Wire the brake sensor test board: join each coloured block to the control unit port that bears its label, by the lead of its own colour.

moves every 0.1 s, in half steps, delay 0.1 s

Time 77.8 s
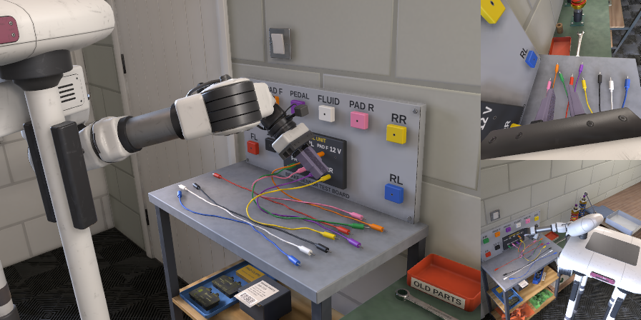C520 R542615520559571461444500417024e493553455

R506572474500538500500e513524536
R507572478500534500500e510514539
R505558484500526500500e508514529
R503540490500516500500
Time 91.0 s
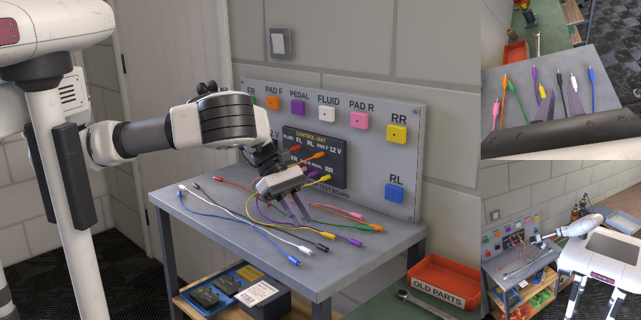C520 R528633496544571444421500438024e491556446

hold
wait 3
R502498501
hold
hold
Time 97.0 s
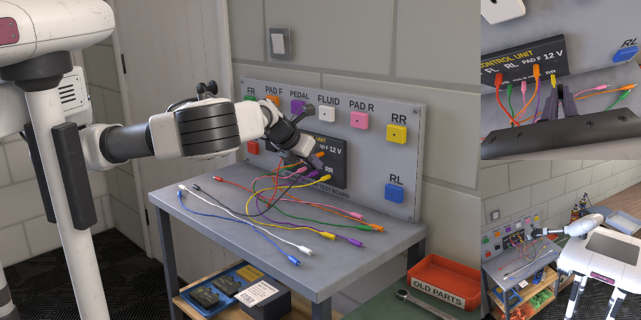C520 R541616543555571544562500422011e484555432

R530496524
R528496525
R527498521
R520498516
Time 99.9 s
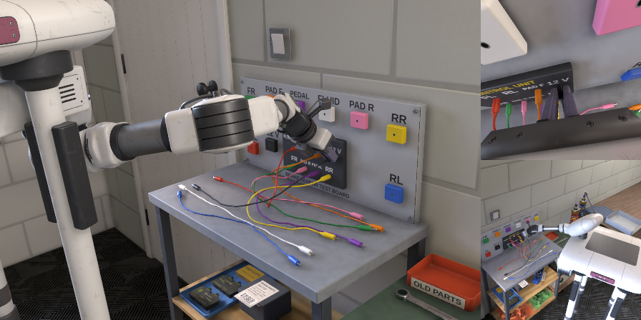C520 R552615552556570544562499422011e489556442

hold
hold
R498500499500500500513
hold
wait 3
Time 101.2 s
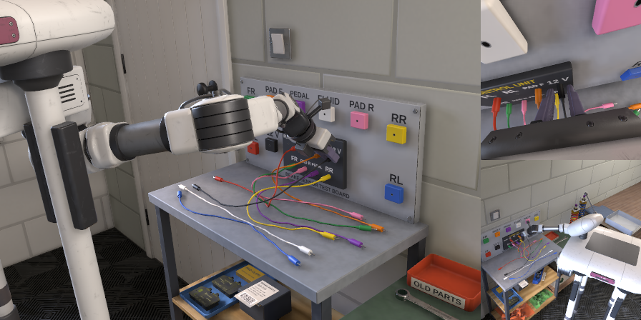C520 R552614552556570544562500422024e489556441

R449448490500488500500
R433460503500476500500
R424476519500468500500
R421488529500462500500e487488484
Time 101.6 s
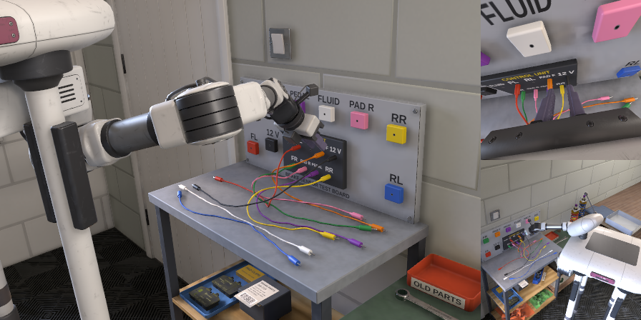C520 R541604550551571549569500428024e484550435

R420494533500460500500
R421496532500460500500
R421498532502462501500
R421498532502462501500
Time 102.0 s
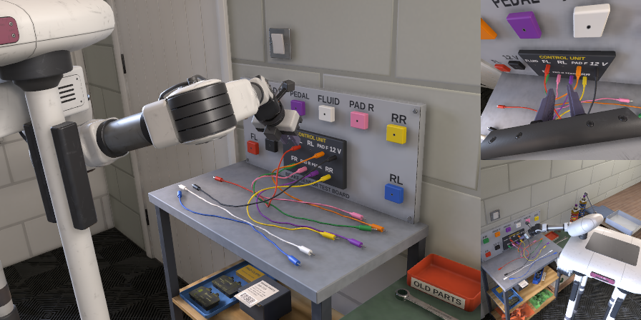C520 R525603556536571561586500449024e482549432

R421496532500460500500
R419498531500460500500
R419500531500460500500
R419504528500460500500
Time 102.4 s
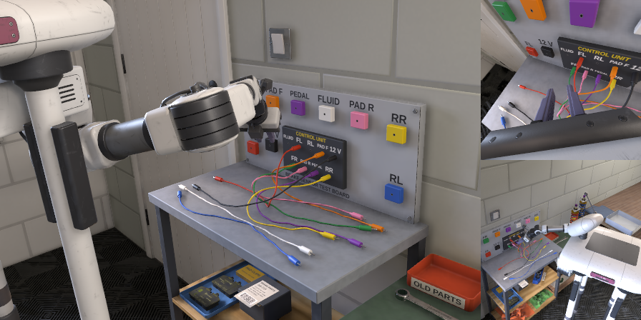C520 R508602562518571568597500475024e483552432

R419510528500460500500
R419516528502462501500
R419524528500462503500
R420532526499462502500
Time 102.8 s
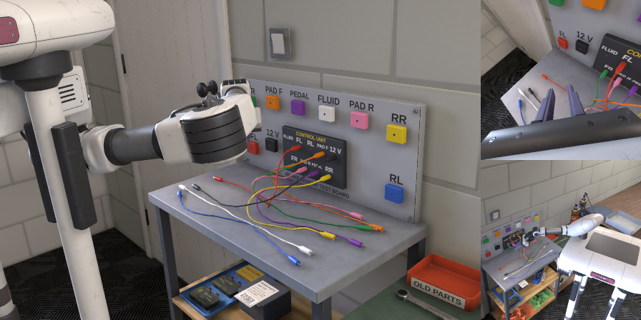C520 R491604568498571571600499503024e486559435

R422540527500460500500
R423548526500462500500
R424556524500464500500
R427562521500464500500
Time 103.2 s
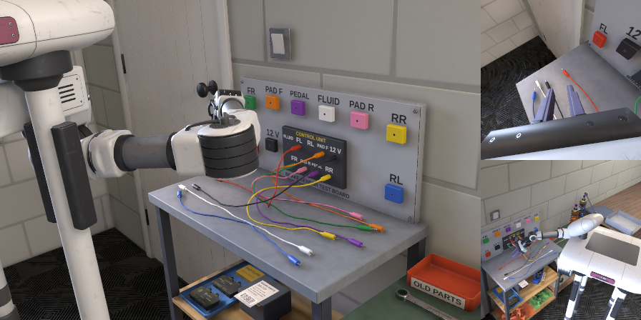C520 R474612573478571567595500531024e491568443

R433564520500466500500
R439564518500470500500
R446560516500474500500
R457548512500480500500
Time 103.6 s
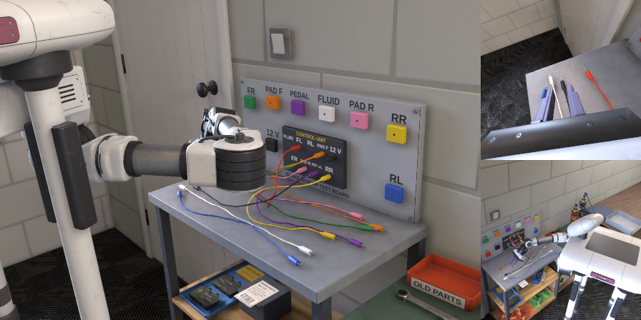C520 R460625578463571560585500553024e495579452

R473532509500486500500
R486514504
hold
R500500500
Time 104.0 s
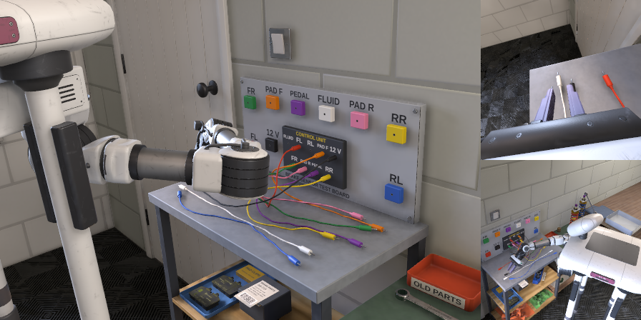C520 R454632579456571556579500562024e496584457

hold
R500500500500500500509
R500500500
hold
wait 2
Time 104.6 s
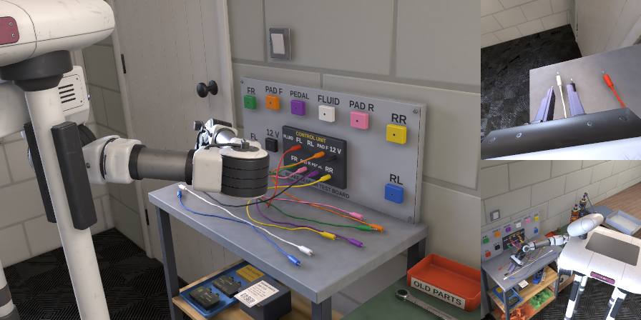C520 R453633579457571556579500562024e496584457

hold
hold
R493504505500492500500
R488510511500482500500
R481516521500472500500
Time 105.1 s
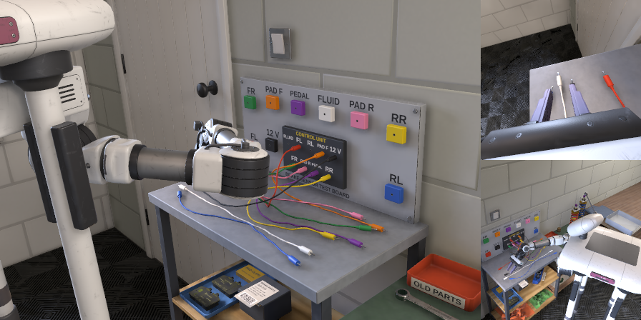C520 R453633580456571555577500563033e496585458

R477518525500464500500
R473520527500460500500
R474522526500462500500
R478526521500468500500
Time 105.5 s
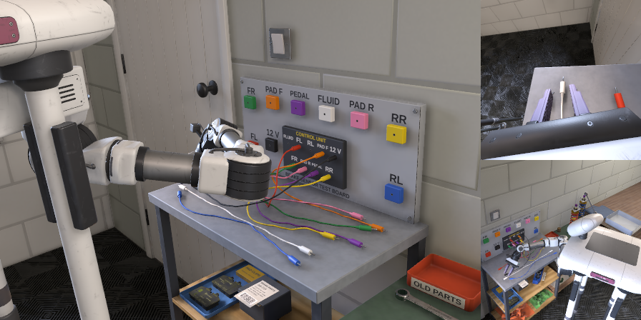C520 R449636585444571542560500580033e496591470

R485528516500474500500
R490528510
R496526505500496500500
R500516500
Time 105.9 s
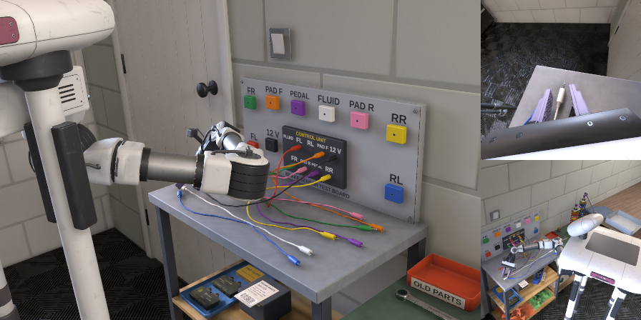C520 R445642588437571531544500590033e496595480

hold
R501502498500500500500
hold
hold
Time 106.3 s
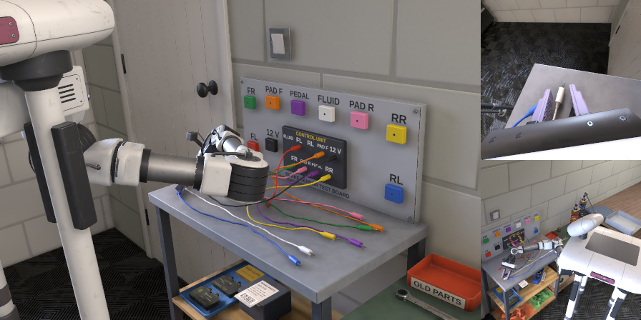C520 R445644588437571531544500590033e495597480

hold
R503502500498500499467
hold
hold
hold
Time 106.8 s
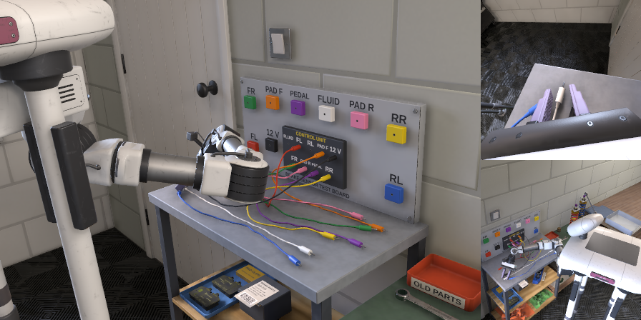C520 R445644588436571531544500590033e495597480

hold
R501502498
R501502498500500500500
hold
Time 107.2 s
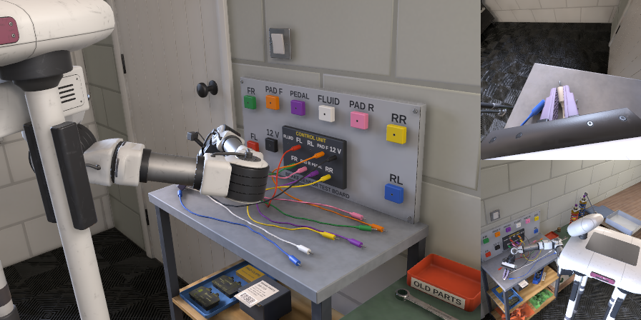C520 R445644588436571531544500590011e495597480

hold
R501484498498502499500
R503466500498504499500
R509446502500516500500
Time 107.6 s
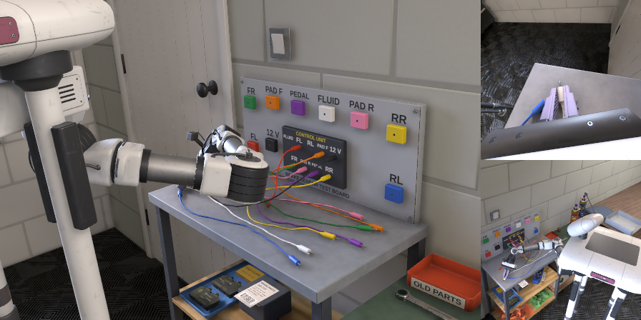C520 R445643588437571531544500590011e496596479

R513440503500528500500
R518438504500534500500
R519442502500538500500
R520444503502538501500
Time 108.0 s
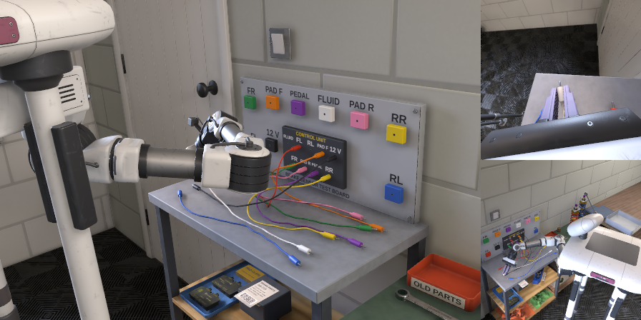C520 R447633588442571540556500583011e497588474

R520444503502538501500
R523448500500538500500
R527452498500540500500
R531458496500540500500
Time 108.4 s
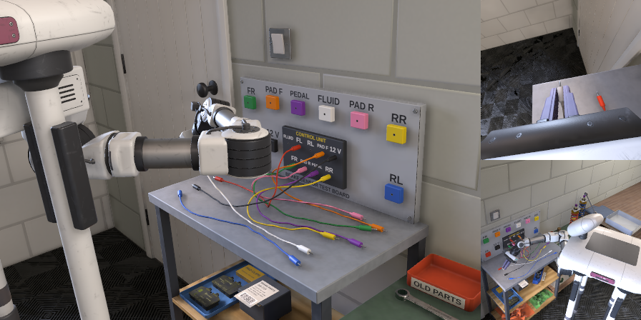C520 R451621589454571554577500564011e498576467

R535464495500538500500
R539472493500538500500
R544478489500540500500
R548484485500540500500
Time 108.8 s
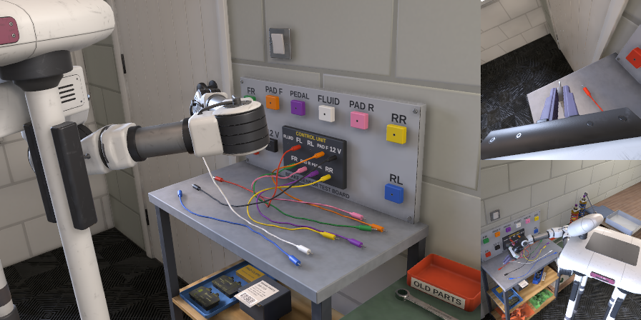C520 R459612588474571566593500537011e496563461

R552490483500538500500
R556496481500538500500
R557502479499540502500
R559504478499540502500
